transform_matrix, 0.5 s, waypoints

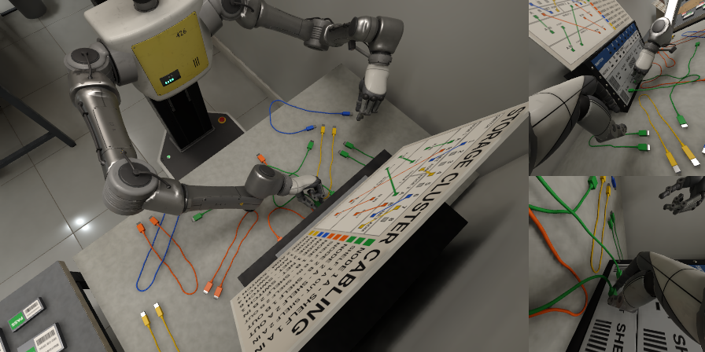R 741 74 68, 73 6 -68, -1 100 7, 4, tips 16 37 135, 17 65 137, 7 49 68, -11 47 60. L 622 350 192, 13 -22 -97, -66 71 -25, 14, tips 15 -29 134, 16 -73 135, 7 -47 80, -11 -44 71. Base. Camera 830 -220 941, -29 24 -93, 65 76 -1
right matrix: -0.684 -0.010 0.730 0.741 0.047 0.997 0.058 0.074 -0.728 0.074 -0.681 0.068; gripper: 0.004; thumb: 0.016 0.037 0.135; index: 0.017 0.065 0.137; middle: 0.007 0.049 0.068; ring: -0.011 0.047 0.060
left matrix: -0.738 -0.662 0.132 0.622 -0.673 0.707 -0.218 0.350 0.051 -0.250 -0.967 0.192; gripper: 0.014; thumb: 0.015 -0.029 0.134; index: 0.016 -0.073 0.135; middle: 0.007 -0.047 0.080; ring: -0.011 -0.044 0.071
base: 0.000 0.000 0.000

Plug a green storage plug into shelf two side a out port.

right matrix: -0.683 -0.011 0.730 0.750 0.046 0.997 0.058 0.074 -0.729 0.073 -0.681 0.066; gripper: 0.000; thumb: 0.024 0.064 0.125; index: 0.022 0.037 0.126; middle: 0.007 0.049 0.067
left matrix: -0.738 -0.662 0.132 0.622 -0.673 0.707 -0.217 0.350 0.050 -0.249 -0.967 0.192; gripper: 0.015; index: 0.016 -0.072 0.135
